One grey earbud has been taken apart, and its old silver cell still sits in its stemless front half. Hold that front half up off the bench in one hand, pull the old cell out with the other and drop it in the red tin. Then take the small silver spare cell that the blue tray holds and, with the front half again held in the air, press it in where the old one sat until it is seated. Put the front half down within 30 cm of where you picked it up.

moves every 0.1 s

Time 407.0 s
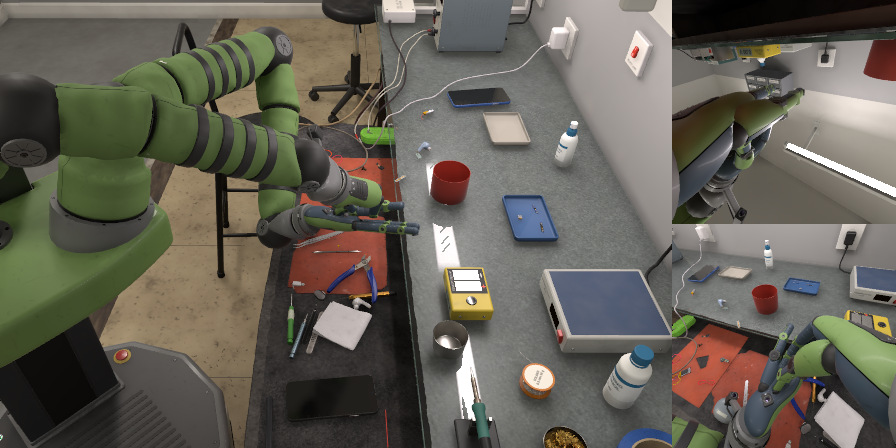C543 R503683456484586548599515507007t514524646i515558644m506534586e409589388 L513665462546413519434480572055t579398600i537334608m506321613e461643537

Rt498498500m500501501 Lt499500500
hold
Rt499497500
hold
R498500500
R498499500t500502500i500497500m500500498
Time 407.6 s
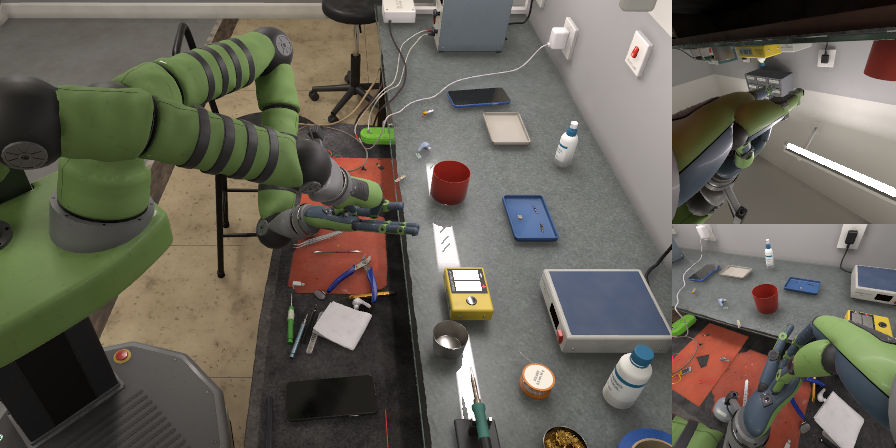C543 R503683456483586547599515508008t514523647i515558644m506535587e409590388 L512665462547414519434480572055t578398600i537334608m506321613e461643537

Rt501504500i500495500
Rt501505500
Rt500504500i500494500
Rt500504499i500494499
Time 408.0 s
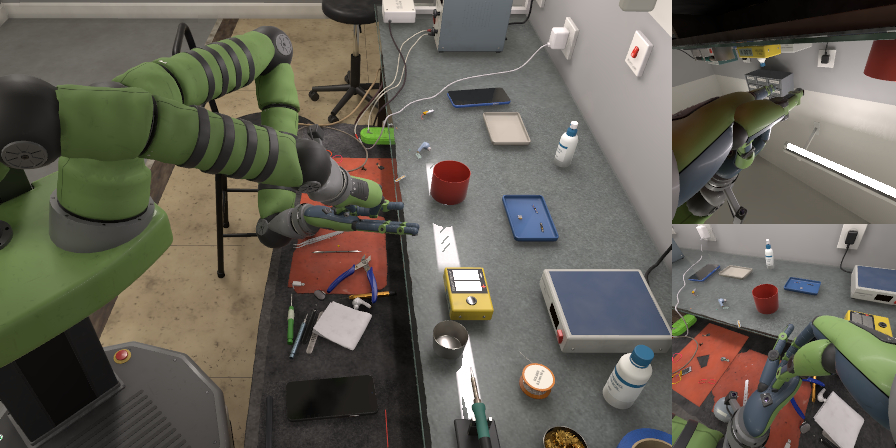C543 R503683456483586547599515508003t516527647i515555645m506535585e409590388 L512665462547414519434480572055t578398600i537334608m506321613e461643537

R499500500t500501500i500497499m500499498
Rt499502500i500497498m500500497
Rt499501500
Rt499503500i500496499m500500497
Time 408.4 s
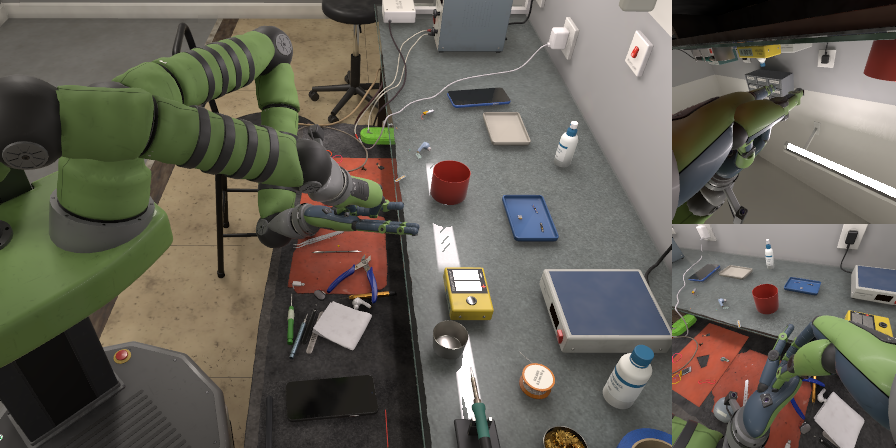C543 R503683456483586547599515508003t516527646i515554644m506535583e409590388 L512665462547414519434480572055t578398600i537334608m506321613e461642537

Rm500500497
Rm500500497 Lt500499500
Rm500500496
Lt500499499
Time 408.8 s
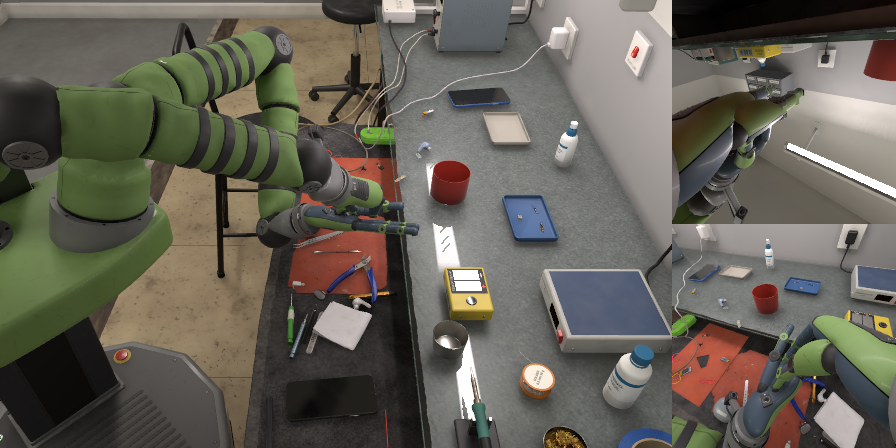C543 R503683456483586547599515508002t515527646i515553644m506535582e409590388 L512665462547414519434480572055t579398600i537334608m506321613e461643537

Rm500500496
hold
R498499500
hold
